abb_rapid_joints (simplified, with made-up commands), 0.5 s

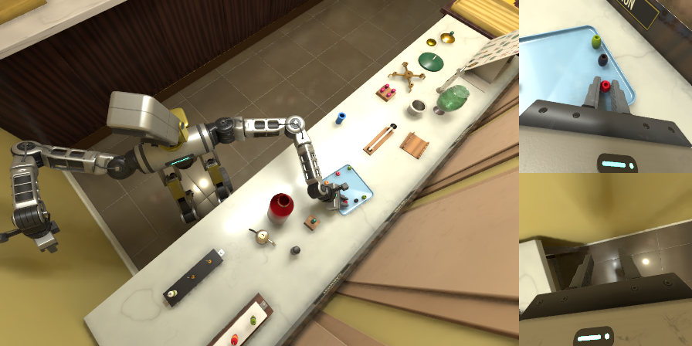R joints 58 122 -36 121 -86 98 78, 236 -529 970, 13 -39 -91, -95 -31 0, 45. L joints 102 72 -111 83 -138 70 86, 521 612 840, 37 69 -61, 88 -47 0, 19. Torso joints 242. Base. Camera 618 96 1905, -33 18 -92, 41 91 4
T_ROB_R: MoveAbsJ [58.2,122.2,-35.8,121.2,-85.8,98.4,77.6], v10, fine, tool0;
T_ROB_R: g_MoveTo 45.2;
T_ROB_L: MoveAbsJ [102.2,71.9,-111.2,83.4,-138.0,70.4,86.5], v10, fine, tool0;
T_ROB_L: g_MoveTo 19.1;
Set_torso [242.4];
Set_base [0.0,0.0,0.0];

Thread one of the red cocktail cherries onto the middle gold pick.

T_ROB_L: MoveAbsJ [107.3,72.0,-107.3,83.8,-134.9,75.6,78.7], v150, fine, tool0;
T_ROB_L: g_MoveTo 16.5;
Set_base [-0.2,0.1,0.0];
